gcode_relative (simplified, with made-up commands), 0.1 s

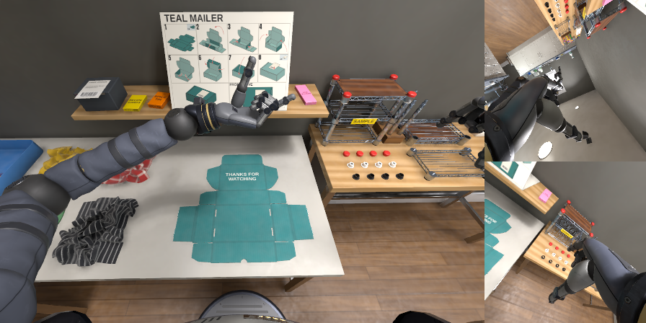R 420 -458 449, 0 0 -100, 100 0 0, 72, tips 15 -12 123, 15 105 124, 6 44 75, -10 40 66, -21 39 60. L 517 -63 527, 19 -63 75, 8 77 63, 72, tips 15 12 123, 15 -105 124, 6 -44 74, -10 -40 66, -21 -39 59. Base. Head 0 50. Camera 127 0 736, 64 0 -77, 0 -100 0

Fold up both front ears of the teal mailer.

T1 G91 G1 X0.0 Y0.0 Z0.0 A0.0 B0.0 C0.0 S71.6
T2 G91 G1 X20.7 Y23.4 Z-22.1 A-2.6 B10.7 C3.8 S71.7
